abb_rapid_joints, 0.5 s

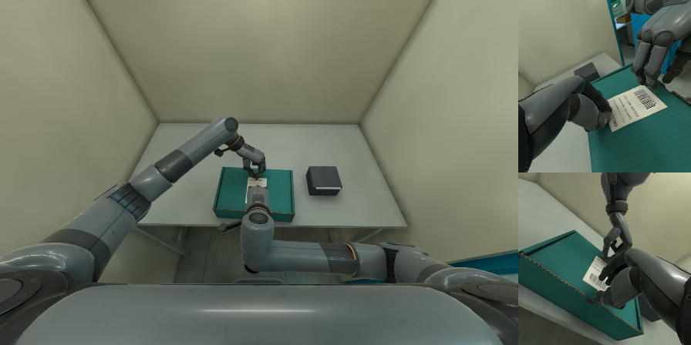R joints 20 29 -79 122 -27 -94 86, 391 15 121, 24 -1 -97, 97 -4 24, 20, tips 17 28 123, 25 65 125, 6 65 125, -13 40 67. L joints 42 29 -42 83 90 -80 -46, 516 15 110, -28 -6 -96, 5 100 -8, 0, tips 17 -41 121, 24 -53 125, 6 -51 124, -13 -41 61. Torso joints 753. Base. Head 0 54. Camera 124 0 678, 58 0 -81, 0 -100 0
T_ROB_R: MoveAbsJ [20.2,28.8,-79.1,122.5,-26.7,-94.4,85.8], vmax, fine, tool0;
T_ROB_R: g_MoveTo 20.4;
T_ROB_R: Set_thumb [16.7,28.0,123.4];
T_ROB_R: Set_index [25.1,64.9,124.7];
T_ROB_R: Set_middle [5.6,65.0,124.8];
T_ROB_R: Set_ring [-13.1,39.9,66.6];
T_ROB_L: MoveAbsJ [42.4,29.1,-41.9,83.0,90.3,-79.5,-46.2], vmax, fine, tool0;
T_ROB_L: g_MoveTo 0.0;
T_ROB_L: Set_thumb [17.4,-41.4,121.5];
T_ROB_L: Set_index [24.0,-53.0,125.0];
T_ROB_L: Set_middle [5.6,-51.0,124.1];
T_ROB_L: Set_ring [-13.3,-41.2,61.1];
Set_torso [753.1];
Set_base [0.0,0.0,0.0];
Set_head [0.1,54.4];

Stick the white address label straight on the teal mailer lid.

T_ROB_R: MoveAbsJ [17.6,28.8,-94.6,113.5,-53.9,-97.1,99.8], vmax, fine, tool0;
T_ROB_R: g_MoveTo 21.2;
T_ROB_R: Set_thumb [16.6,27.8,123.4];
T_ROB_R: Set_index [25.0,65.0,124.7];
T_ROB_R: Set_ring [-13.2,39.9,66.7];
T_ROB_L: MoveAbsJ [40.8,32.7,-39.9,87.3,89.5,-78.2,-47.9], vmax, fine, tool0;
T_ROB_L: Set_thumb [18.5,-42.6,120.8];
T_ROB_L: Set_index [24.0,-51.4,124.3];
T_ROB_L: Set_middle [5.6,-50.5,124.4];
T_ROB_L: Set_ring [-13.3,-41.2,61.2];
Set_torso [754.1];
Set_base [-0.2,0.0,0.0];
